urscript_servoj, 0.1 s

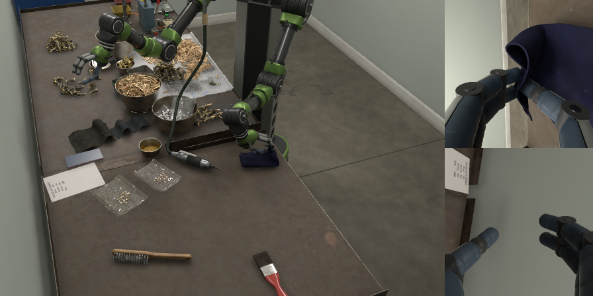R joints 14 52 83 0 -108 0, 827 -408 354, 89 -22 -39, 38 -9 92, 45, tips 0 -32 145, 12 31 146, -12 31 146. L joints -5 33 69 -18 -112 122, 579 304 56, -44 75 -50, 27 -42 -87, 0, tips 0 8 145, 12 -5 148, -12 -5 148. Torso joints 511. Camera 2031 684 1286, -71 -29 -64, -40 92 2
servoj([0.2455, 0.9117, 1.4467, -0.0026, -1.8858, -0.0022]) # right
rq_move(163) # right
set_thumb([0.000, -0.032, 0.145]) # right
set_index([0.012, 0.031, 0.146]) # right
set_middle([-0.012, 0.031, 0.146]) # right
servoj([-0.0939, 0.5693, 1.2083, -0.3149, -1.9547, 2.1221]) # left
rq_move(255) # left
set_thumb([0.000, 0.008, 0.145]) # left
set_index([0.012, -0.005, 0.148]) # left
set_middle([-0.012, -0.005, 0.148]) # left
set_torso([0.511])

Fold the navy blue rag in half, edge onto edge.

servoj([0.2458, 0.9113, 1.4480, -0.0020, -1.8864, -0.0026]) # right
set_index([0.012, 0.031, 0.147]) # right
set_middle([-0.012, 0.031, 0.147]) # right
servoj([-0.1373, 0.6469, 1.0571, -0.3166, -1.9280, 2.1751]) # left
set_thumb([0.000, -0.012, 0.135]) # left
set_index([0.012, 0.013, 0.139]) # left
set_middle([-0.012, 0.013, 0.139]) # left
